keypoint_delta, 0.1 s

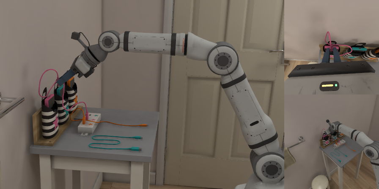R -268 343 1294, -76 65 6, -1 -10 100, 11. Base. Camera 1409, 1 28 96, 100 -3 0

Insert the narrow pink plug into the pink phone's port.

R479513500490485514493490493 B500500500
